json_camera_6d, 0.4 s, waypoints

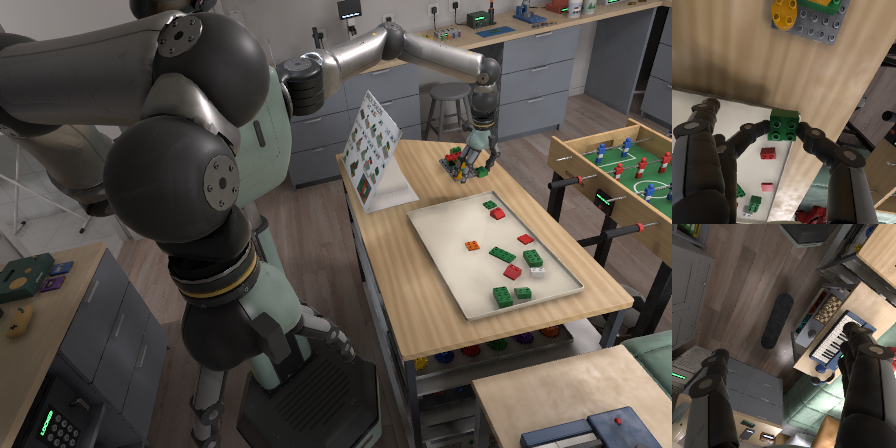R -58 155 391, 17 78 60, 71 -52 47, 126, tips 0 -75 145, 23 74 147, 0 74 147, -23 74 147. L 466 -176 1314, 17 79 59, 94 -31 16, 25, tips 0 22 145, 23 -78 145, 0 -21 146, -23 -79 144. Base. Camera 1631, -17 -78 -60
{"right": {"position": [-0.058, 0.155, 0.391], "rotation": [-0.678, -0.347, 0.648, 0.714, -0.519, 0.470], "gripper": 0.126, "thumb": [0.000, -0.075, 0.145], "index": [0.023, 0.074, 0.147], "middle": [0.000, 0.074, 0.147], "ring": [-0.023, 0.074, 0.147]}, "left": {"position": [0.466, -0.176, 1.314], "rotation": [-0.309, -0.529, 0.790, 0.936, -0.315, 0.155], "gripper": 0.025, "thumb": [0.000, 0.022, 0.145], "index": [0.023, -0.078, 0.145], "middle": [0.000, -0.021, 0.146], "ring": [-0.023, -0.079, 0.144]}, "base": [0.000, 0.000, 0.000]}

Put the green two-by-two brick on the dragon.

{"right": {"position": [-0.058, 0.155, 0.391], "rotation": [-0.678, -0.346, 0.648, 0.714, -0.519, 0.470], "gripper": 0.126, "thumb": [0.000, -0.075, 0.145], "index": [0.023, 0.074, 0.147], "middle": [0.000, 0.074, 0.147], "ring": [-0.023, 0.074, 0.147]}, "left": {"position": [0.450, -0.243, 1.395], "rotation": [-0.208, -0.561, 0.801, 0.964, -0.257, 0.070], "gripper": 0.010, "thumb": [0.000, 0.004, 0.138], "index": [0.023, -0.078, 0.145], "middle": [0.000, 0.009, 0.133], "ring": [-0.023, -0.079, 0.144]}, "base": [0.000, 0.000, 0.000]}
